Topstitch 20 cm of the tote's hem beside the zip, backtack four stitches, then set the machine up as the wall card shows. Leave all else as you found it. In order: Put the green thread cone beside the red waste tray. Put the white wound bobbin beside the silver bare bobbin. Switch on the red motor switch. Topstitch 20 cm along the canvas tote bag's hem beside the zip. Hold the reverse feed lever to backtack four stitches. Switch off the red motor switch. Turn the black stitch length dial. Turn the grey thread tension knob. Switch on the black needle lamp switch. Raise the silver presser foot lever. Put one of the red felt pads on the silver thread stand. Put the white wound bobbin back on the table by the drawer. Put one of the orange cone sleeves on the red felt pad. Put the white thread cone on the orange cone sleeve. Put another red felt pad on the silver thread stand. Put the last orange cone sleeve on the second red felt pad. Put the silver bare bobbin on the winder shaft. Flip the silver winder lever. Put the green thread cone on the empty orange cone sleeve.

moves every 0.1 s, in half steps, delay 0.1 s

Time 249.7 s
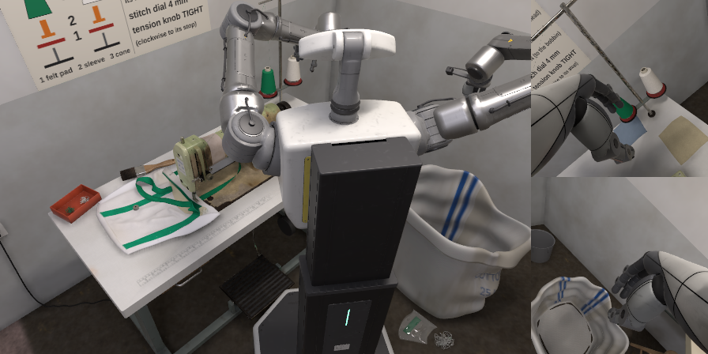C541 R665688546500600500555500583025t515530634i526571635m507572635r489543571e679601449 L534675616492599512554515417067t512491634i525408636m507408636r489456571e477609540

hold
hold
hold
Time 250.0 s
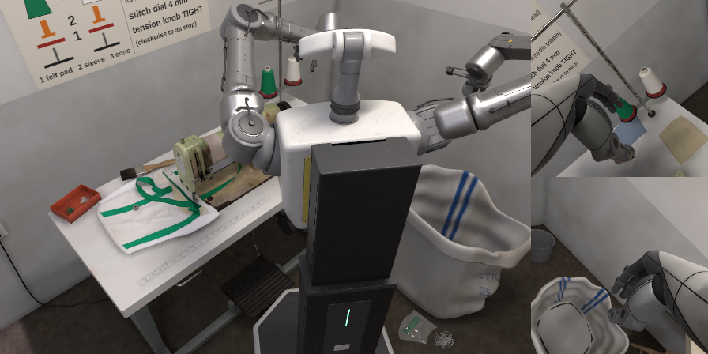C541 R665688546500600500555500583025t515530634i526571635m507572635r489543571e679601449 L534675616492599512554515417067t512491634i525408636m507408636r489456571e477609540

done
